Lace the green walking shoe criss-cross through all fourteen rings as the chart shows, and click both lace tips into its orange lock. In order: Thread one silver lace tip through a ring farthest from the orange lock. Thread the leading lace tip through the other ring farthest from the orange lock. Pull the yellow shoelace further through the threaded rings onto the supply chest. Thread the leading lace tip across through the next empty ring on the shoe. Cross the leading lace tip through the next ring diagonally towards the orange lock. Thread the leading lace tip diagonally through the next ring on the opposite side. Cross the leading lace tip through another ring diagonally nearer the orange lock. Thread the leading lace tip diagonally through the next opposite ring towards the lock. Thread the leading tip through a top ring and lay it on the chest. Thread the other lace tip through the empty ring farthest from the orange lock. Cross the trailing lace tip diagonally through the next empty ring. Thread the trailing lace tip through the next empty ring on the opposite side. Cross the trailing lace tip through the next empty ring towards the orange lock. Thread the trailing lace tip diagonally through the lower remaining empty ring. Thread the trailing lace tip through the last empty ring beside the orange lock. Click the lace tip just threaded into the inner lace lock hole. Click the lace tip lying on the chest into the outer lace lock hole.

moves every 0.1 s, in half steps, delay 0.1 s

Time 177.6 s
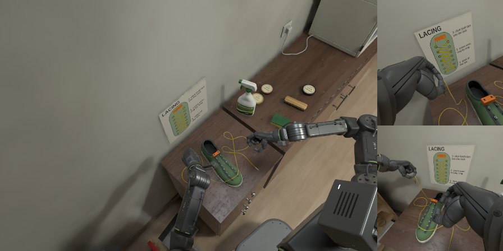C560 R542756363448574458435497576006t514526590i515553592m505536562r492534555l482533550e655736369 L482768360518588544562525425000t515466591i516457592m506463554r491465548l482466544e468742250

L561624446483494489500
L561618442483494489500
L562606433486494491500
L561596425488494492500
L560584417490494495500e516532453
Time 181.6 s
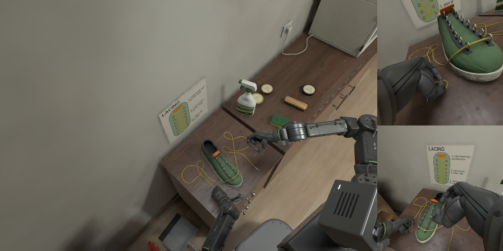C560 R542756363448574458435497576006t514526590i515553592m505536562r492534555l482533550e655736370 L509824336522593531571507430000t515467591i516456592m506463556r491465549l482466545e484768239

L502500499t500507500i499492500r500501506l500501503
Li499494500m500500504
Ll500500501
Lr500500501l500500501
L501496497i500501500
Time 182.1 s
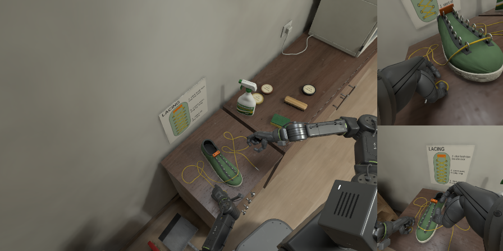C560 R542756363448574458435497576006t514526590i515553592m505536562r492534555l482533550e655736370 L509824336522593531571507430004t515473590i515448591m506464562r491466555l481467548e484768239

L501484497i500501500l501500501
L499470498t500501500l501500501
L500460500
L500458500t500499500l500500501
L501468497
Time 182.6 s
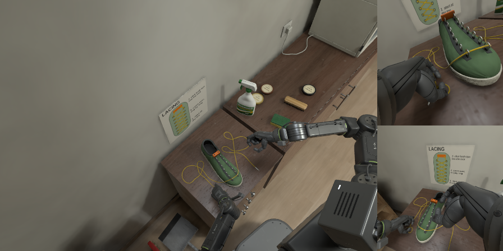C560 R542756363448574458435497576006t514526590i515553592m505536562r492534555l482533550e655736370 L509819336522593531571507430005t515474590i515448591m506464562r492466555l482467549e483766239

hold
hold
hold
hold
hold
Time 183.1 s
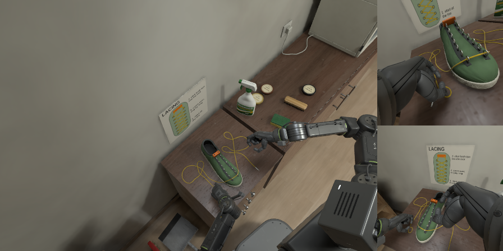C560 R542756363448574458435497576006t514526590i515553592m505536562r492534555l482533550e655736370 L509817336522593531571507430004t515473590i515448591m506464562r492466555l482467550e482766239

hold
L499498498
L497498499
hold
hold
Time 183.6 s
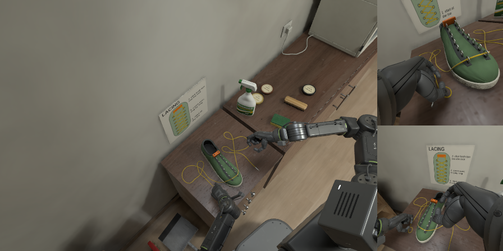C560 R542756363448574458435496576006t514526590i515553592m505536562r492534555l482533550e655736370 L509817336522593531571507430004t515473590i515448591m506464562r492466555l482467550e482766239

hold
hold
hold
hold
hold
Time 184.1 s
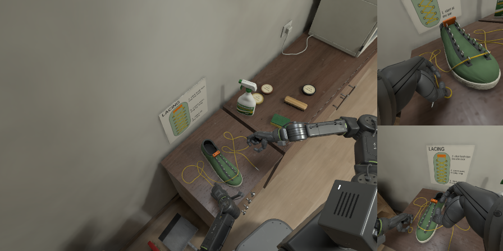C560 R542756363448574458435497576006t514526590i515553592m505536562r492534555l482533550e655736370 L509817336522593531571507430004t515473590i515448591m506464562r492466555l482467550e482766239

hold
hold
hold
hold
hold
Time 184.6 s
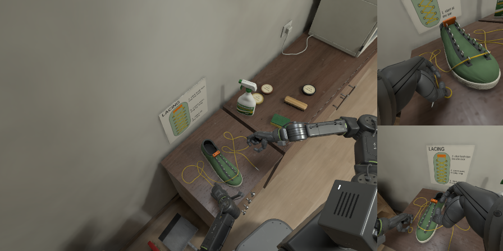C560 R542756363448574458435497576006t514526590i515553592m505536562r492534555l482533550e655736370 L509817336522593531571507430004t515473590i515448591m506464562r492466555l482467550e482766239

hold
hold
hold
hold
hold
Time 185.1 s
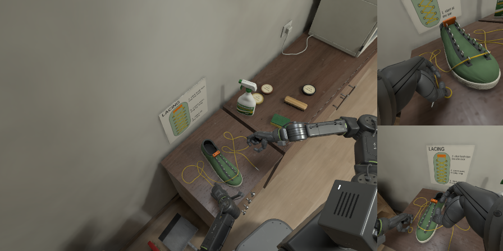C560 R542756363448574458435497576006t514526590i515553592m505536562r492534555l482533550e655736370 L509817336522593531571507430004t515473590i515448591m506464562r492466555l482467550e482766239

hold
hold
hold
hold
hold
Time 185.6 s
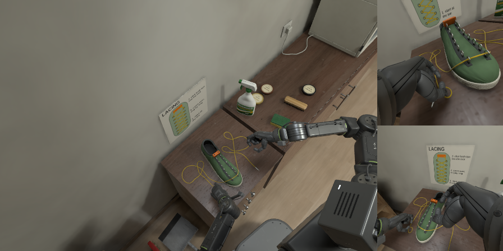C560 R542756363448574458435497576006t514526590i515553592m505536562r492534555l482533550e655736370 L509817336522593531571507430004t515473590i515448591m506464562r492466555l482467550e482766239

hold
hold
hold
L493484492e489486498
R501496497 L485466484e479474489
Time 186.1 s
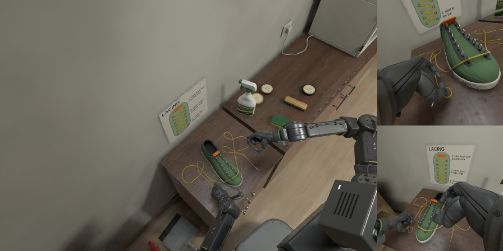C560 R542756363448574458435497576006t514526590i515553592m505536562r492534555l482533550e655736370 L509817336522593531571507430004t515473590i515448591m506464562r492466555l482467550e482766239

R504480500502498499500 L471440475e467456476
R504464500503494497500 L457416467501500502500
R496456495508484493500 L445398468501502504500
R483464483511474489500 L436392474501504508500
R461502466516466485500 L430390485503506512500
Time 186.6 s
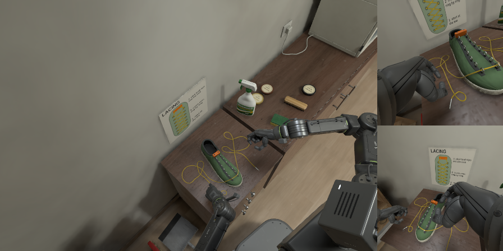C560 R542750363453577457429496571006t514526590i515553592m505536562r492534555l482533550e653733371 L500800330520593531570509430004t515473590i515448591m506464562r492466555l482467550e474754232

R443544447518462485500 L425390491501508514500
R430578437519460484500 L422390494505510517500
R426592432520460486500 L421392495505510519500
R425596428521460488500 L418396493509510524500e480428465
R427596428523460489500 L414400493515510528500
